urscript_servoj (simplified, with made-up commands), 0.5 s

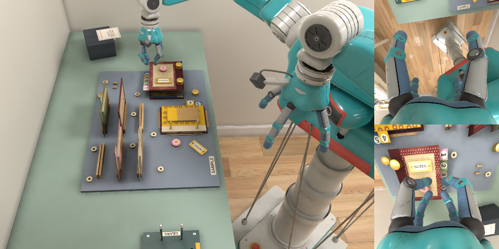R joints -42 81 39 95 96 -83 74, 243 -650 128, 11 13 -99, 5 -99 -12, 28, tips 0 -21 123, 21 0 123, 0 21 123, -21 0 123. L joints 117 25 -64 83 -64 103 -1, 352 -36 396, 0 0 -100, 0 -100 0, 126, tips 0 73 123, 73 0 123, 0 -73 123, -73 0 123. Torso joints 444. Base. Camera 804 142 883, -45 -48 -75, -75 66 3
right: servoj([-0.7402, 1.4068, 0.6782, 1.6591, 1.6744, -1.4524, 1.2946])
right: rq_move(198)
right: set_thumb([0.000, -0.021, 0.123])
right: set_index([0.021, 0.000, 0.123])
right: set_middle([0.000, 0.021, 0.123])
right: set_ring([-0.021, 0.000, 0.123])
left: servoj([2.0409, 0.4280, -1.1095, 1.4421, -1.1238, 1.7955, -0.0201])
left: rq_move(0)
left: set_thumb([0.000, 0.073, 0.123])
left: set_index([0.073, 0.000, 0.123])
left: set_middle([0.000, -0.073, 0.123])
left: set_ring([-0.073, 0.000, 0.123])
set_torso([0.444])
set_base([0.000, 0.000, 0.0000])

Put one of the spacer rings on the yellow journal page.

right: servoj([-0.3696, 1.6261, 0.2224, 1.1149, 1.7621, -1.4584, 1.0077])
right: rq_move(197)
right: set_index([0.022, 0.000, 0.123])
right: set_middle([0.000, 0.022, 0.123])
right: set_ring([-0.022, 0.000, 0.123])
left: servoj([2.0418, 0.4279, -1.1092, 1.4414, -1.1230, 1.7965, -0.0201])
set_base([0.000, 0.000, -0.0006])
